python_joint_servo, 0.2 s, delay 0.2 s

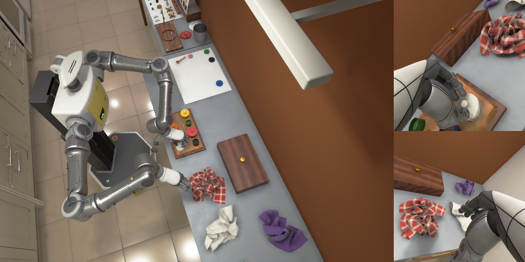R joints 47 93 -25 102 -102 78 -141, 577 -458 1116, 0 0 -100, 97 -26 0, 104, tips 9 -10 133, 25 112 135, 7 113 135, -11 113 131. L joints 92 13 -78 85 -127 84 -89, 570 -180 930, 1 0 -100, -100 4 -1, 23, tips 15 -31 134, 26 -70 135, 7 -70 135, -11 -44 65. Torso joints 690. Base. Camera 723 -833 2366, -3 46 -89, 100 1 -3
right.servo_j([0.819, 1.620, -0.440, 1.772, -1.783, 1.368, -2.465])
right.gripper.move(0.104)
right.move_thumb(0.009, -0.010, 0.133)
right.move_index(0.025, 0.112, 0.135)
right.move_middle(0.007, 0.113, 0.135)
right.move_ring(-0.011, 0.113, 0.131)
left.servo_j([1.611, 0.225, -1.358, 1.478, -2.214, 1.471, -1.554])
left.gripper.move(0.023)
left.move_thumb(0.015, -0.031, 0.134)
left.move_index(0.026, -0.070, 0.135)
left.move_middle(0.007, -0.070, 0.135)
left.move_ring(-0.011, -0.044, 0.065)
torso.move(0.690)
base.move(0.000, 0.000, 0.000)

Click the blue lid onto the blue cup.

right.servo_j([0.819, 1.618, -0.441, 1.772, -1.785, 1.368, -2.464])
left.servo_j([1.605, 0.377, -1.323, 1.545, -2.173, 1.476, -1.609])
left.gripper.move(0.022)
left.move_thumb(0.016, -0.032, 0.134)
left.move_index(0.025, -0.069, 0.136)
left.move_middle(0.007, -0.070, 0.136)
left.move_ring(-0.011, -0.044, 0.071)
torso.move(0.691)
